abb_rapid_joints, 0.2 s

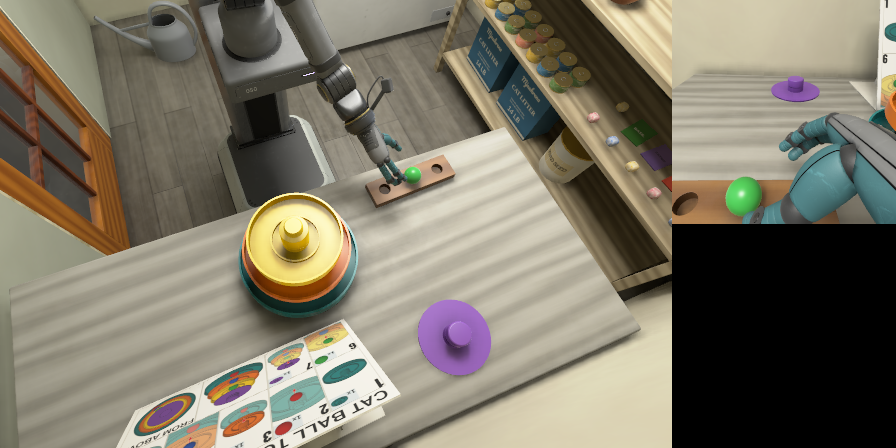R joints 7 28 26 122 3 -20 41, 526 195 887, 21 65 -73, 94 -33 -2, 65, tips 13 1 104, 18 78 105, 4 78 105. Torso joints 520. Base. Camera 889 -119 1598, -36 17 -92, 37 93 3
MoveAbsJ [7.2,28.0,26.0,122.1,3.4,-20.3,41.0], vmax, fine, tool0;
g_MoveTo 64.6;
Set_thumb [13.3,0.7,104.4];
Set_index [18.0,77.8,105.5];
Set_middle [3.7,77.9,105.0];
Set_torso [520.2];
Set_base [0.0,0.0,0.0];

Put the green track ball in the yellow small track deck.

MoveAbsJ [4.1,31.8,24.2,120.2,5.2,-22.8,39.1], vmax, fine, tool0;
g_MoveTo 55.5;
Set_thumb [12.3,5.7,104.4];
Set_index [18.0,73.7,105.5];
Set_middle [3.7,72.9,105.0];
